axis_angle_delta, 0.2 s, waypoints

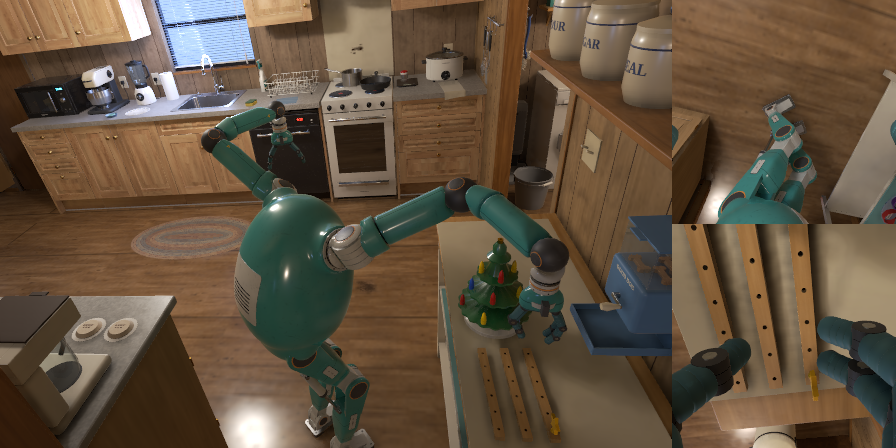R 260 -683 190, 0 1 -100, 71 -71 0, 40, tips 0 -29 145, 12 28 147, -12 28 147. L 237 525 271, 0 0 -100, 89 -45 0, 126, tips 0 75 145, 12 -74 147, -12 -74 147. Base. Camera -457 -1080 1000, 41 74 -53, 83 -55 -12

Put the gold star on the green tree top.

right position: -2.4 -4.1 -2.7; rotation: -0.31 0.07 0.95 1.6; gripper: 4.0; thumb: 0.0 0.0 0.0; index: 0.0 0.0 0.0; middle: 0.0 -0.1 0.0
left position: 0.0 0.0 -0.1; rotation: 0.10 0.94 -0.34 0.1
base: 0.0 0.0 0.0
